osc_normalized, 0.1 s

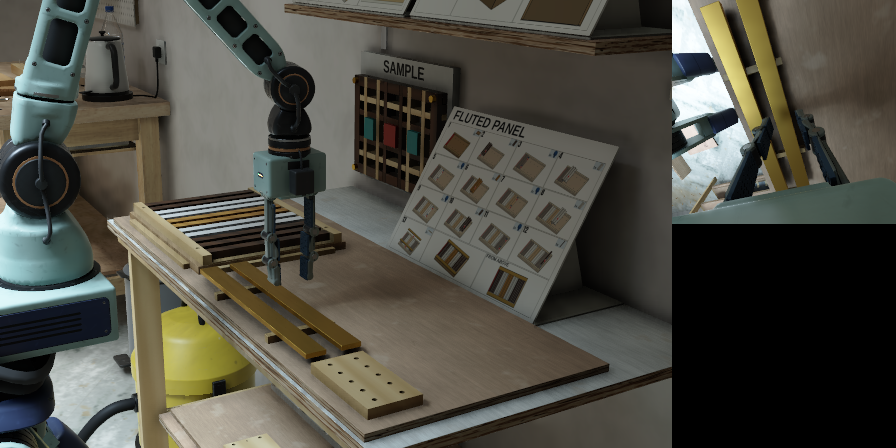R 378 -80 941, 0 0 -100, 100 -1 0, 42. Base. Camera -220 -1288 1418, 47 83 -29, 87 -49 0

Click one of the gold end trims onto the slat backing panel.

[-0.001, -0.007, -0.005, 0.000, 0.000, 0.000, 0.39, 0.000, 0.000, 0.000]
